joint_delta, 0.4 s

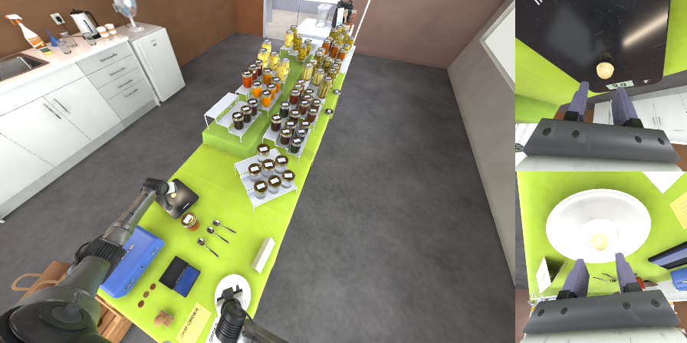R joints 14 8 -93 98 -6 -73 50, 171 120 66, 30 30 -91, -71 70 0, 44. L joints 1 41 6 64 32 -52 24, 414 660 78, 32 27 -91, -65 76 0, 40. Torso joints 503. Base. Head 27 55. Camera 224 32 901, 51 26 -82, 45 -89 0

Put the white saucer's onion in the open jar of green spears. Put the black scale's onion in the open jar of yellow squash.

R498494494448496549512493 L529484485432498544474501 B500500500 E499501
